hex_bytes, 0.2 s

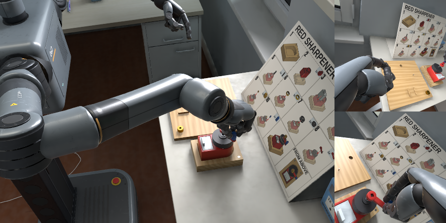R 122 671 579, 3 100 2, 82 -3 57, 3, tips 17 35 123, 24 51 125, 6 58 125, -14 42 56. L -34 624 981, -18 58 -80, -94 -35 -5, 0, tips 35 -77 94, 29 -110 121, 6 -40 65, -13 -37 60. Base. Camera 1690, -5 71 70, 100 7 0

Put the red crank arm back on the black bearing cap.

7FC8018437F47FF7F2FFF800800800800800800800800800800800800800800800800800800FFF800800800800800800800800800800800800800800800
